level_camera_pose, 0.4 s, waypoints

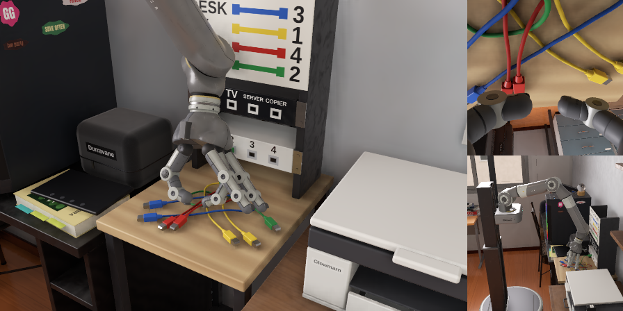R -68 449 715, -7 89 -45, 87 -16 -46, 25, tips 0 -25 158, 30 122 159, 0 23 160, -30 124 158. Camera 495, 0 44 90, 100 0 0
R483612429493589455587484454025t500500500i500500500m500500500r500500500

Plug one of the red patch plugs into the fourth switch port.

R479618430489593464580487441025i500503498r500501499
